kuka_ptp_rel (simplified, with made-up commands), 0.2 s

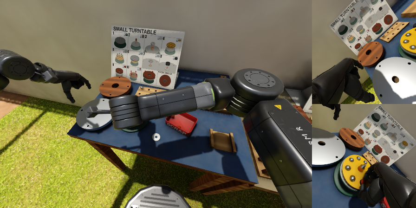R joints 100 -1 -92 107 52 -96 101, 420 126 59, 4 0 -100, 99 10 4, 5, tips 18 32 107, 18 61 108, 6 44 68, -10 40 60, -21 40 54. L joints 101 81 -85 105 88 -60 8, 503 397 103, 0 0 -100, -95 30 0, 56, tips 15 2 125, 15 -95 125, 7 -43 75, -10 -41 66, -21 -39 60. Torso joints 187. Base. Head 6 40. Camera 155 12 466, 65 7 -76, 10 -100 -1

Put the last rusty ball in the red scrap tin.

R: PTP_REL {A1 0.88, A2 0.93, A3 1.29, A4 0.72, A5 1.12, A6 -0.63, A7 -0.77}
R: GRIP(0.0)
R: SET_middle({middle_x 0.1, middle_y 0.0, middle_z -2.1})
R: SET_ring({ring_x 0.1, ring_y 0.0, ring_z -2.6})
R: SET_little({little_x 0.0, little_y 0.6, little_z -1.3})
L: GRIP(56.2)
